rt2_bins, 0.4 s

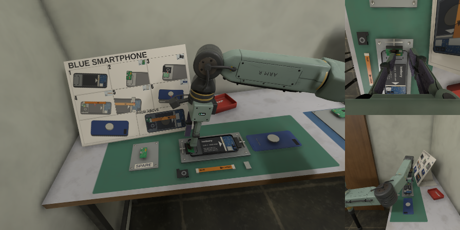R 661 350 40, -2 19 -98, 99 10 0, 34. Camera 249 354 443, 79 10 -60, 5 -99 -11

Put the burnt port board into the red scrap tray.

0 120 133 133 81 123 128 146
